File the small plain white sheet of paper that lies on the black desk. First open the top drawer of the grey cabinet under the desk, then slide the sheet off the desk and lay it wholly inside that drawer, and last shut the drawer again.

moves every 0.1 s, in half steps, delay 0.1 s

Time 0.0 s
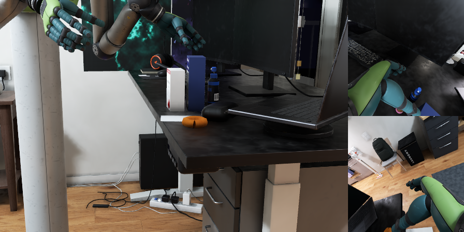C513 R455503470589545504493523403096t515488623i521606624m504606625r487607622l472604602e344523506 L517513576561569461451495413096t515512623i521394624m504394625r487393622l472396602e433521635

hold
L496494484503500497500
L486484458506502493500
L477478432511504489500
L471474417514504486500
L463474407515506484500
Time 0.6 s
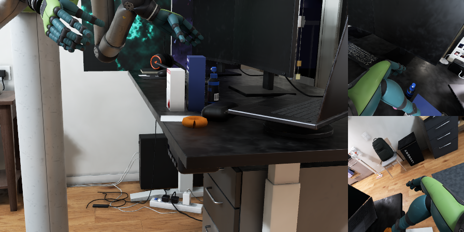C513 R455503470589545504492523403096t515488623i521606624m504606625r487607622l472604602e344523506 L513508563566567465449506414096t515512623i521394624m504394625r487393622l472396602e437524624

L456478405518508485500
L445488412519510489500
L437498419520512490500
L430510428519514493500e484502463
L424524441518516497500e478500481
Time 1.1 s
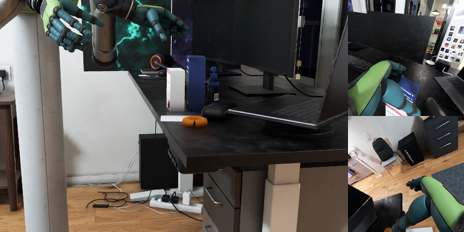C513 R455503470589545504492523403096t515488623i521606624m504606625r487607622l472604602e344523506 L497506540570565471443527422096t515512623i521394624m504394625r487393622l472396602e436527607

L419542456519518499500e470500500
L421556472518518504500e466498517
L426566485515516507500e466496530
L430574494514516510500e469496537
L438580504514516510500e476494543
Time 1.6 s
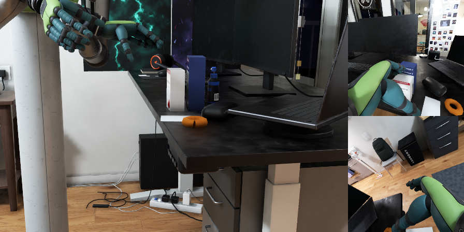C513 R455503470589545504493523403096t515488623i521606624m504606625r487607622l472604602e344523506 L476521533564572471431536438096t515512623i521394624m504394625r487393622l472396602e427526612

L446588510514516510500e480492544
L455592511514514510500e486492537
L463596510514512510500e490494529
L472598506514510510500e494496519
L481600505516510509500e500498511
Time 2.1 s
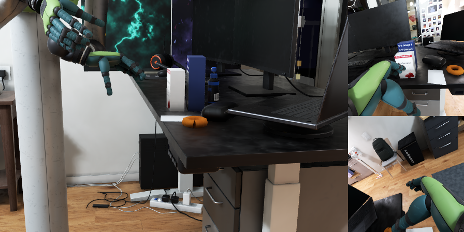C513 R455503470589545504493523403096t515488623i521606624m504606625r487607622l472604602e344523506 L464547535554580474421538452096t515512623i521394624m504394625r487393622l472396602e424524621

L491602505515508507500e505500502
L501602504515506505500e508502493
L513602500517506504500e513504482
L523602498517506504500e516506475
L533598498517504504500e520506469
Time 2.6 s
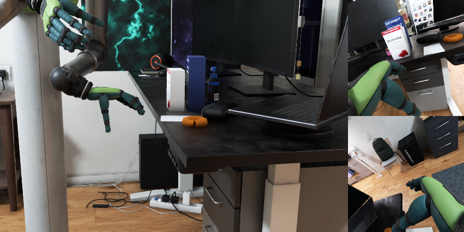C513 R455503470589545504492523403096t515488623i521606624m504606625r487607622l472604602e344523506 L466576536549586484417541463096t515512623i521394624m504394625r487393622l472396602e426525618

L542594499517502504500e525506465
L554588501517504504500
L563580504517504504500
L574572509517504504500
L581560512517504504500
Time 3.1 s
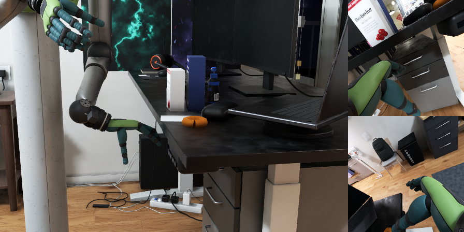C513 R455503470589545504492523403096t515488623i521606624m504606625r487607622l472604602e344523506 L481599537546589496414543472096t515512623i521394624m504394625r487393622l472396602e435527608

L591546515517504504500
L594534518517504504500e556496483
L587520521514506503500e553496493
L574510519511506502500e541496502
L547504512e527496503
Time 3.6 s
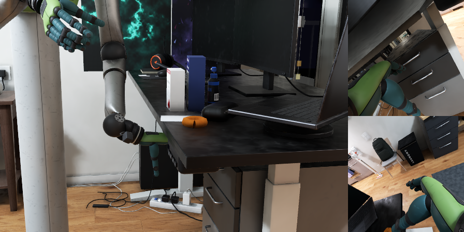C513 R455503470589545504492523403096t515488623i521606624m504606625r487607622l472604602e344523506 L505607543543590508412544483096t515512623i521394624m504394625r487393622l472396602e448526604

L518500504
hold
hold
L503500501
L520502501502500499500
L541504502501500497500
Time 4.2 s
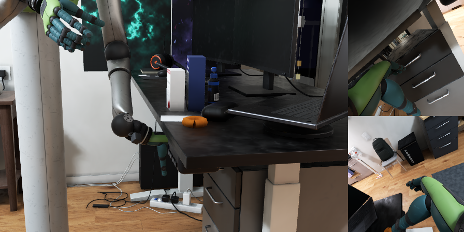C513 R455503470589545504493523403096t515488623i521606624m504606625r487607622l472604602e344523506 L508608543543590508412544483096t515512623i521394624m504394625r487393622l472396602e450525604

L556506502500502496500
L561506503500502496500
L552510502
L532514501499500503500
L515518501498500507500
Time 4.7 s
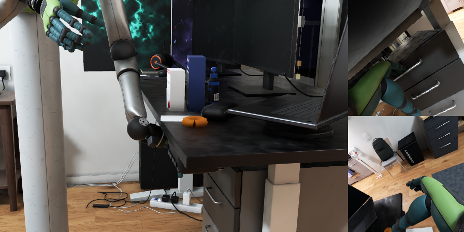C513 R455503470589545504492523403096t515488623i521606624m504606625r487607622l472604602e344523506 L521609544545589508413546484096t515512623i521394624m504394625r487393622l472396602e456524600

L506520500498500507500
L504512500
Lm500498500
Li501498500
hold
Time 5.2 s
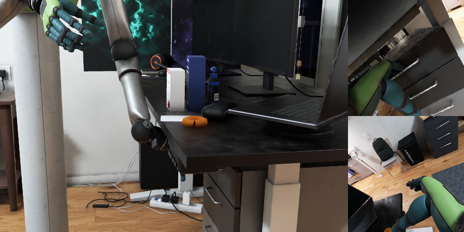C513 R455503470589545504493523403096t515488623i521606624m504606625r487607622l472604602e344523506 L522612544543590507412544484096t515512623i520395624m504395626r487393622l472396602e457524598

Lt500498501i501499500m500502500r500503500l500502501
L503508503t500495502i501502501m500501500r500506500l500504502
L499510503t500484503i501508502m500504500l500504502
L494510502t500474504i500514504m500506501
L487510500t500503499i501502501m500501500r500499500l500499500
L478512498500500506500l500498499
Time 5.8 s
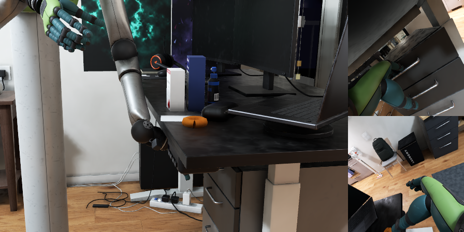C513 R455503470589545504493523403096t515488623i521606624m504606625r487607622l472604602e344523506 L522612544544590507412544484081t515493627i521395625m504399626r488398621l472399604e456524598

L469512497i500503501r500498500
L457508493
L443504489500500506500i500511504r500504501
L422502486i500513505m500504500r500506502e469508509
L413502484500500504500i500514504m500504500r500506502
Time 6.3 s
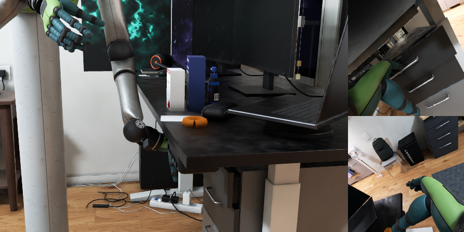C513 R455503470589545504492523403096t515488623i521606624m504606625r487607622l472604602e344523506 L512612542541591507411542483096t515509624i521392623m504396625r488395621l472398603e452525599

L404502483500500506500i500513504
L397500481498500507500i500513503r500504501
L392502481498500507500i500511503m500499500
L392502481500500506500i500511503m500499500
L392502481500500506500r500500499e451500489
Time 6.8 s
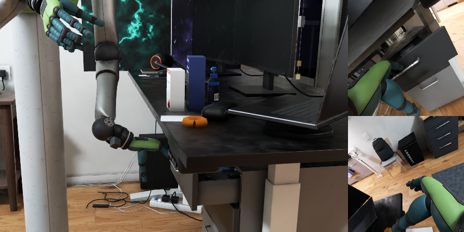C513 R455503470589545504493523403096t515488623i521606624m504606625r487607622l472604602e344523506 L486611537538592507409538483096t515509624i521397625m504398625r488398622l472398603e438526599

L394502480500500506500e465500486
L399502480500500506500r500499499e480498482
L401502482501500508500e492498478
L415502485i500511503m500499500r500499500e498498477
L429502488500500506500e500498477
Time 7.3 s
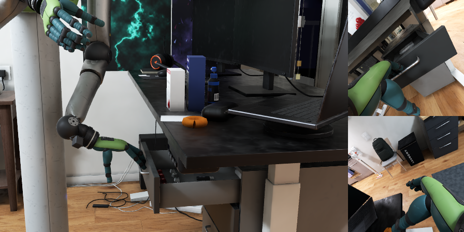C513 R455503470589545504492523403096t515488623i521606624m504606625r487607622l472604602e344523506 L461611532535593506408536482096t515509624i521397625m504398625r488397621l472398603e434526594

L445504491m500498500e501498480
L459504494e501498485
L478506498e502498493
L489506500m500497499
Lm500496499
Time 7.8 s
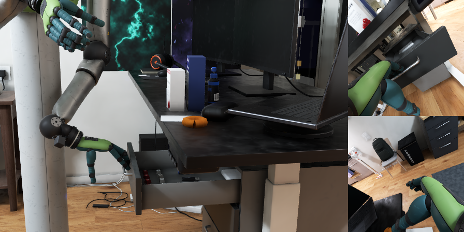C513 R455503470589545504492523403096t515488623i521606624m504606625r487607622l472604602e344523506 L454610530535594506408535482096t515509624i521397625m504399626r488397621l472398603e434525590

hold
L496502501t500495501i500504501m500501500r500504500
L496492501500502504500t500489501i500501500m500508500r500509500l500504502e515502511
L498476501t500486501i500499500m500512500r500513500l500507503e526502518
L502450493501504504500t500489500m500506500r500500501e523504528
L507428485501506502500t500491500m500497500r500496500l500504502e525504531
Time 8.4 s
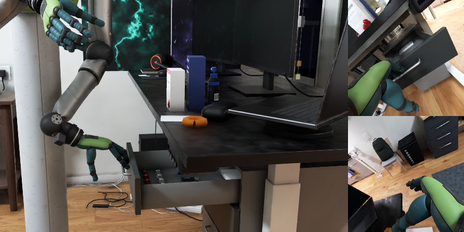C513 R455503470589545504493523403096t515488623i521606624m504606625r487607622l472604602e344523506 L454607530533594506407533483079t515497625i521400626m504406626r488407621l472403606e438526594

L517420477500510500500t500490499l501507503e526502529
L528416466500514500500t500489500l501512503e531500520
L536416461502516499500t500490500l501516502e537498512
L545418460501518497500t500490500l500514501e528498513
L552420463499518498500t500492500l500511500e530498512
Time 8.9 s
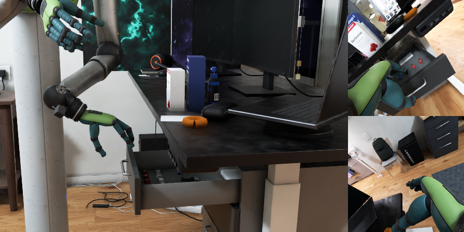C513 R455503470589545504493523403096t515488623i521606624m504606625r487607622l472604602e344523506 L460585522533594503406533494069t516483625i521398625m504401626r487400621l473419609e446526599

L557424470499516498500t499492500l500509500e543494507
L565428474499514496500t500497499i500504501m500503500r500502500l500480497e555490503
L570432480499512496500t500503500i500501500m500502500r500503500l499488500
L574440487499510496500t500499500i500505500m500507500r500508500l500504499e541490512
L582446491499508496500t500501500i500505499m500511500r500513500l500512500e516496520
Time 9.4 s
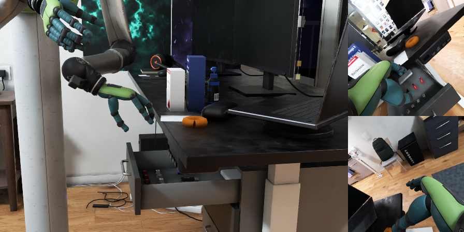C513 R455503470589545504493523403096t515488623i521606624m504606625r487607622l472604602e344523506 L477565515535594498407535506059t515477624i521403627m504403626r488403621l472412609e458524602

L587456497500508496500t500499500m500511500r500513500l500510500e511498524
L591464504498508494500t500499500m500512500r500513500l500503500
L595476507498506494500t500499500i500505499m500512500r500512500l500505500
L590488507498506494500i500509500m500512500r500512500
L570498506t500498500i500510500m500513500r500512500l500503500
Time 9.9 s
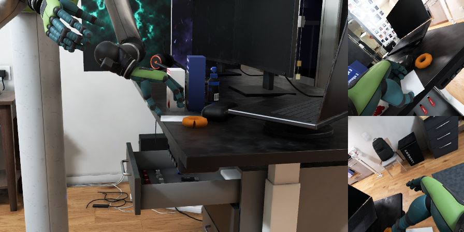C513 R455503470589545504493523403096t515488623i521606624m504606625r487607622l472604602e344523506 L502555515538592495409539512045t515476624i521410626m504421626r488422621l472428609e467521608

L549502505499502496500i500510500m500506500r500505500
L525504503499502498500i500510500m500506500r500504500
L509502501i500511500r500502500
Lt500497499i500504499m500502499r500502500
Lt501482495i500508498m500506498
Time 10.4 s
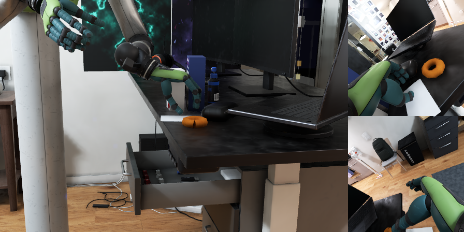C513 R455503470589545504493523403096t515488623i521606624m504606625r487607622l472604602e344523506 L511555516540592494410540514030t515474624i521427626m504432626r488432621l472430609e470519610

Lt499500500i500504500m500501500
L500504500t500497500i500504500m500501500
L500508500t499510503i500502501m500497501
L499510498t500506501
L501512497
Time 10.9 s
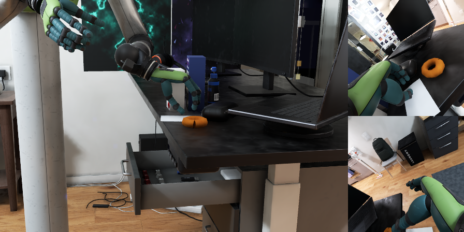C513 R455503470589545504493523403096t515488623i521606624m504606625r487607622l472604602e344523506 L511556516540592494410540514023t515470624i521432625m504433625r488432621l472430609e470520609

L502512499
L502510499
L500500500
hold
hold
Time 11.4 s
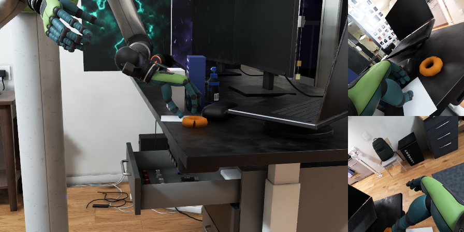C513 R455503470589545504493523403096t515488623i521606624m504606625r487607622l472604602e344523506 L511558515540592494410540514026t515473624i521433626m504432625r488432621l472430609e469520609

hold
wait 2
L490500497
L480502497
L472502493
L467502493
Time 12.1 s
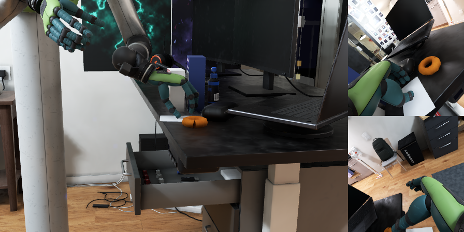C513 R455503470589545504493523403096t515488623i521606624m504606625r487607622l472604602e344523506 L507558514540591494410540514026t515473624i521433626m504432625r488432621l472430609e468520608

L470500494
L477498496
L489488498
L496478500
L500484500
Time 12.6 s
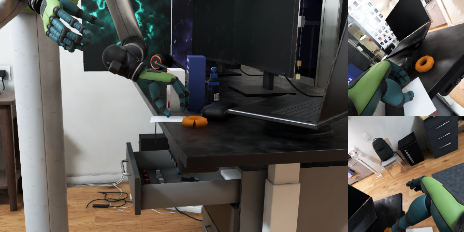C513 R455503470589545504493523403096t515488623i521606624m504606625r487607622l472604602e344523506 L502555514540591494410540514026t515474624i521433626m504432625r488432621l472430609e465521607

hold
hold
L482496498498498490500
L462492495497496480500
L440498493498492471500
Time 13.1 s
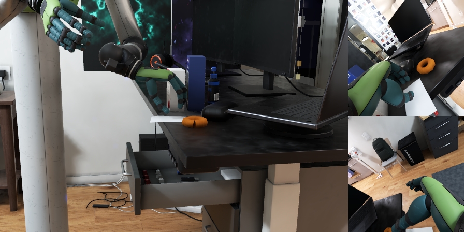C513 R455503470589545504493523403096t515488623i521606624m504606625r487607622l472604602e344523506 L498554513547588493413547512026t515474624i521433626m504432625r488432621l472430609e463522606

L426508491496490467500
L420520492496492465500e450512463
L424530492497492465500e452508458
L444534493498492467500
L466534496498494473500
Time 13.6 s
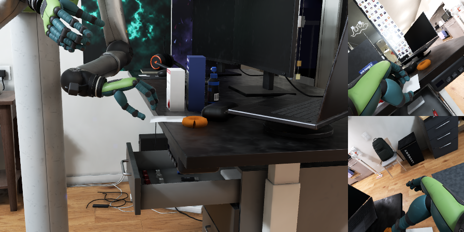C513 R455503470589545504492523403096t515488623i521606624m504606625r487607622l472604602e344523506 L480558511573569495432573504026t515474624i521433626m504432625r488432621l472430609e450525596

L496528501499496481500
L521520505500498487500
L535512508499498492500
L538506509
L526502505
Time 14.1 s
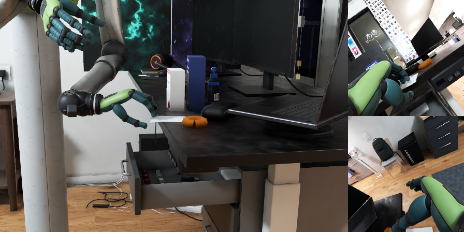C513 R455503470589545504493523403096t515488623i521606624m504606625r487607622l472604602e344523506 L485563512580559497441580502026t515474624i521433626m504432625r488432621l472430609e449525594

hold
hold
hold
L504498500t500495500i500506500m500505500r500504500l500505500
L509494501
L509494501t500495500i500506500m500505500r500504500l500506500
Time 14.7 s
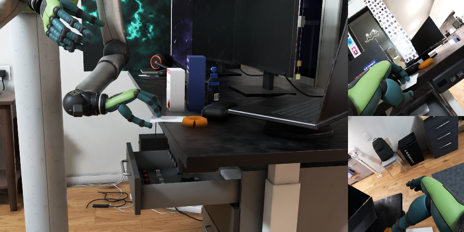C513 R455503470589545504493523403096t515488623i521606624m504606625r487607622l472604602e344523506 L487562512580560497440580502020t515471624i521437626m504436625r488435621l472433610e451525594

L507492502t500496500i500506500m500505500r500504500l500506500
L506492500t500496500i500506500m500505500r500504500l500506500
L504492500t500496500i500506500m500505500r500504500l501506500
L502492499t500496500i500507500m500505500r500504500l501506500
L500492500t500496500i500507500m500505500r500504500l500506500
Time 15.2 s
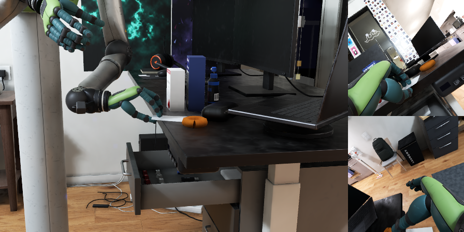C513 R455503470589545504493523403096t515488623i521606624m504606625r487607622l472604602e344523506 L489560512580560497440580502006t515465624i521445626m504443626r488440621l473442610e452525595

L500494500t500496500i500507499m500506500r500504500l500506500
L501494502t500496500i500506498m500506500r500505500l500506500
Lt500495500m500506500r500505500l500505500
L500500500t500494500m500506500r500505500
Lt500493499m500504499r500505500
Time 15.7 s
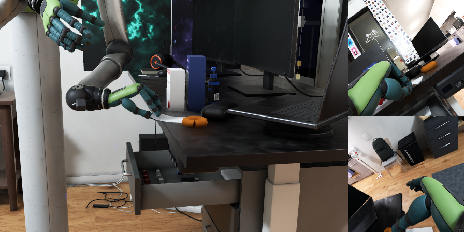C513 R455503470589545504493523403096t515488623i521606624m504606625r487607622l472604602e344523506 L489559513580560497440580502000t515462625i521449626m504450626r488447622l472450610e452525596

Lt500494498i500503499m500502498r500506500
Lt501489496i500506498m500504497
Lt502484494i499509497m500505497
Lt502482493i499510496m500506497
Lt502483494
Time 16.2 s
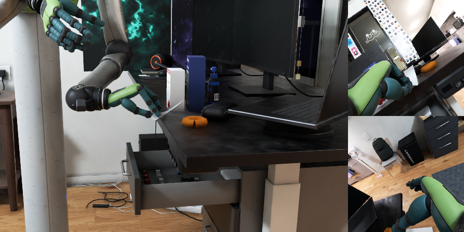C513 R455503470589545504493523403096t515488623i521606624m504606625r487607622l472604602e344523506 L489559513580560497440580502000t515460625i521450626m503451626r488453622l472451610e452525596

hold
hold
hold
L473498495501502502500e493500494
L443496491500502506500e480502493
